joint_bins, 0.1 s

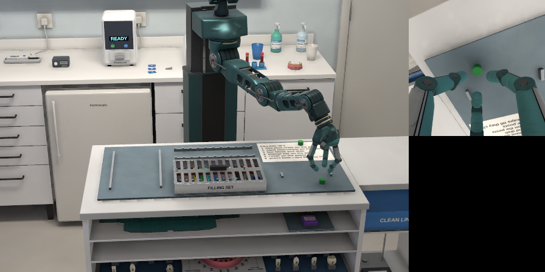R joints -12 77 34 10 -72 165, 728 158 75, 0 0 -100, -89 -47 0, 36, tips 0 -27 152, 23 13 153, -23 13 153. Torso joints 521. Base. Camera 2624 -856 1139, -87 26 -41, 29 96 0

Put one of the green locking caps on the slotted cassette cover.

128 125 126 129 132 127 63 128 128 128 128 128 128 128 128 128 128 128 128 128
